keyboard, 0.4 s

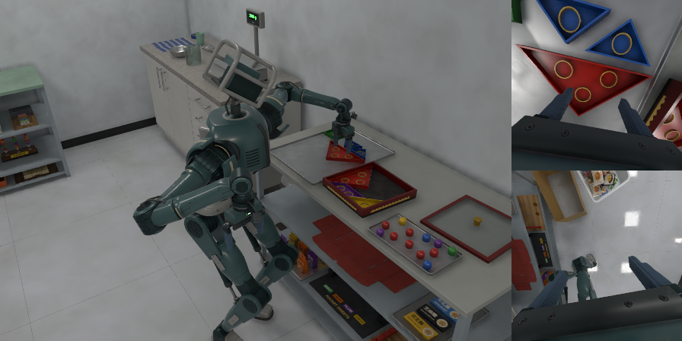R -73 901 1088, 0 100 0, -75 -1 -66, 110. L 363 1054 1920, 1 100 0, 51 -1 -86, 82. Base. Camera 1118, -2 52 85, 100 5 0

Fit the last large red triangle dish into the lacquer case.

L> d4 f10 w31
